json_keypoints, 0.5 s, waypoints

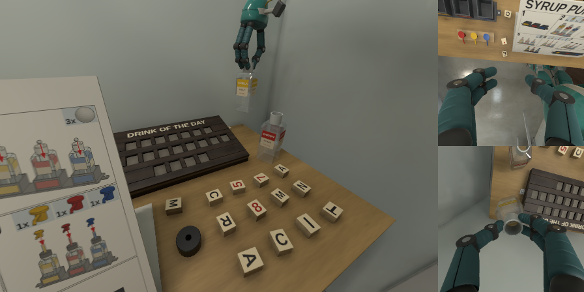R 598 -375 264, 0 5 -100, -21 98 4, 22, tips 0 -19 145, 12 20 146, -12 21 146. L 277 423 362, 0 0 -100, 0 -100 0, 47, tips 0 33 146, 12 -32 147, -12 -32 147. Base. Head -29 32. Camera 187 -43 283, 75 -41 -52, -48 -88 0
{"right": {"points": [597.7, -380.9, 383.8, 602.2, -396.0, 263.0, 593.1, -354.8, 264.9], "thumb": [0.0, -18.7, 144.8], "index": [11.5, 19.8, 146.3], "middle": [-11.5, 21.5, 145.9]}, "left": {"points": [277.1, 423.3, 481.5, 277.0, 389.5, 361.6, 277.2, 456.9, 361.5], "thumb": [0.0, 32.9, 145.6], "index": [11.5, -31.6, 146.7], "middle": [-11.5, -31.6, 146.7]}, "base": [0.0, 0.0, 0.000], "head": [-0.500, 0.550]}

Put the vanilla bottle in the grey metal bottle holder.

{"right": {"points": [597.3, -380.0, 383.9, 600.5, -389.3, 263.4, 594.7, -361.2, 264.5], "thumb": [0.0, -3.8, 138.7], "index": [11.5, 7.1, 142.4], "middle": [-11.5, 8.9, 142.0]}, "left": {"points": [276.8, 423.8, 482.2, 276.8, 389.9, 362.2, 276.8, 457.7, 362.2], "thumb": [0.0, 33.3, 145.9], "index": [11.5, -32.0, 146.8], "middle": [-11.5, -32.0, 146.8]}, "base": [1.0, 10.0, 0.000]}
